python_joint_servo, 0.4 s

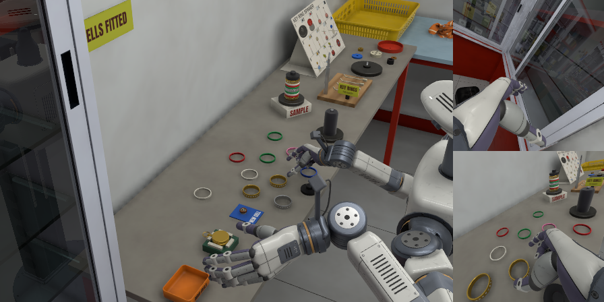R joints 11 32 -12 124 -2 -82 103, 572 -299 73, 67 30 -68, 42 -91 1, 52, tips 15 1 124, 15 92 125, 6 43 74, -10 40 66, -22 39 59. L joints 76 119 -37 142 -122 76 -34, 379 484 432, 95 -1 -32, -1 -100 0, 96, tips 15 12 123, 21 -106 124, 4 -106 125, -13 -107 122, -28 -104 102. Torso joints 668. Base. Camera 7 1139 1127, 41 -73 -54, -87 -49 -1
right.servo_j([0.189, 0.561, -0.207, 2.169, -0.038, -1.423, 1.800])
right.gripper.move(0.052)
right.move_thumb(0.015, 0.001, 0.124)
right.move_index(0.015, 0.092, 0.125)
right.move_middle(0.006, 0.043, 0.074)
right.move_ring(-0.010, 0.040, 0.066)
right.move_little(-0.022, 0.039, 0.059)
left.servo_j([1.322, 2.080, -0.653, 2.478, -2.134, 1.323, -0.594])
left.gripper.move(0.096)
left.move_thumb(0.015, 0.012, 0.123)
left.move_index(0.021, -0.106, 0.124)
left.move_middle(0.004, -0.106, 0.125)
left.move_ring(-0.013, -0.107, 0.122)
left.move_little(-0.028, -0.104, 0.102)
torso.move(0.668)
base.move(0.000, 0.000, 0.000)

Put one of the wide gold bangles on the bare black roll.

right.servo_j([0.191, 0.540, -0.227, 2.131, -0.067, -1.390, 1.807])
right.gripper.move(0.051)
right.move_thumb(0.014, 0.001, 0.124)
right.move_middle(0.006, 0.044, 0.075)
right.move_ring(-0.010, 0.040, 0.067)
right.move_little(-0.021, 0.039, 0.060)
left.servo_j([1.322, 2.080, -0.654, 2.478, -2.135, 1.323, -0.593])
